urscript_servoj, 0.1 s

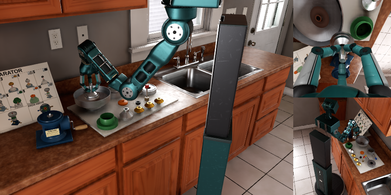R joints 1 30 107 -34 -108 -143, 534 -68 191, -1 0 -100, -53 85 0, 8, tips 0 -12 150, 11 6 150, -11 7 151. Torso joints 804. Base. Camera -73 959 752, 26 -85 -46, -96 -29 1
servoj([0.0197, 0.5162, 1.8687, -0.6017, -1.8877, -2.4937])
rq_move(241)
set_thumb([0.000, -0.012, 0.150])
set_index([0.011, 0.006, 0.150])
set_middle([-0.011, 0.007, 0.151])
set_torso([0.804])
set_base([0.000, 0.000, 0.0000])

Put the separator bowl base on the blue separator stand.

servoj([-0.0968, 0.5998, 1.7292, -0.5960, -1.8375, -2.4517])
rq_move(206)
set_thumb([0.000, 0.014, 0.131])
set_index([-0.023, -0.013, 0.119])
set_middle([0.024, -0.013, 0.119])
